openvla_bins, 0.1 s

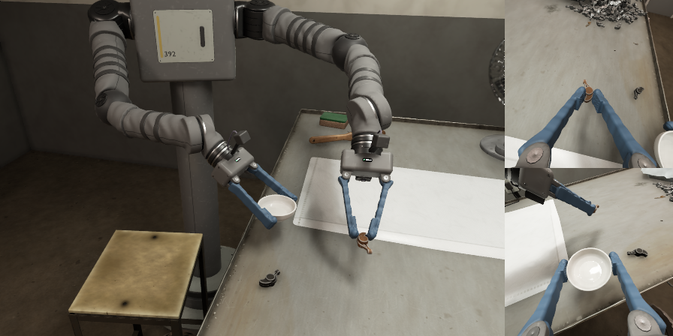R 59 90 913, 73 67 -12, -51 41 -76, 83. L 213 124 806, -13 95 -29, -98 -8 17, 15. Camera 1442, 0 -88 -48

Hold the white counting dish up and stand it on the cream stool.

122 122 132 128 124 126 154 114 119 136 132 131 128 0
